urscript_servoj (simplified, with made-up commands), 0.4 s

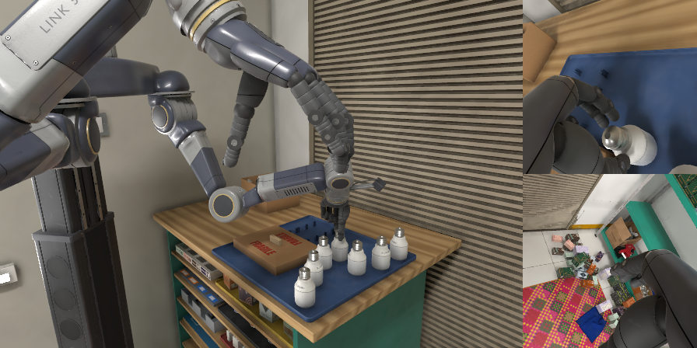R joints 67 94 -48 94 80 -98 23, 482 -345 435, 0 0 -100, 100 0 0, 96, tips 15 -12 123, 21 106 124, 4 106 125, -13 107 122, -28 104 102. L joints -21 42 18 64 -51 -106 87, 547 240 91, 0 1 -100, 7 -100 -1, 38, tips 15 -20 124, 23 -73 126, 7 -74 126, -10 -40 66, -21 -40 59. Torso joints 669. Base. Camera 539 -701 510, -22 94 -25, 98 21 -4
right: servoj([1.1763, 1.6384, -0.8350, 1.6371, 1.4014, -1.7154, 0.4025])
right: rq_move(0)
right: set_thumb([0.015, -0.012, 0.123])
right: set_index([0.021, 0.106, 0.124])
right: set_middle([0.004, 0.106, 0.125])
right: set_ring([-0.013, 0.107, 0.122])
right: set_little([-0.028, 0.104, 0.102])
left: servoj([-0.3582, 0.7346, 0.3218, 1.1237, -0.8954, -1.8521, 1.5162])
left: rq_move(154)
left: set_thumb([0.015, -0.020, 0.124])
left: set_index([0.023, -0.073, 0.126])
left: set_middle([0.007, -0.074, 0.126])
left: set_ring([-0.010, -0.040, 0.066])
left: set_little([-0.021, -0.040, 0.059])
set_torso([0.669])
set_base([0.000, 0.000, 0.0000])

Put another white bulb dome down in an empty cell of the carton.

left: rq_move(205)
left: set_thumb([0.016, -0.032, 0.123])
left: set_index([0.023, -0.065, 0.126])
left: set_middle([0.007, -0.066, 0.126])
left: set_little([-0.022, -0.040, 0.059])
set_base([0.000, 0.000, -0.0003])
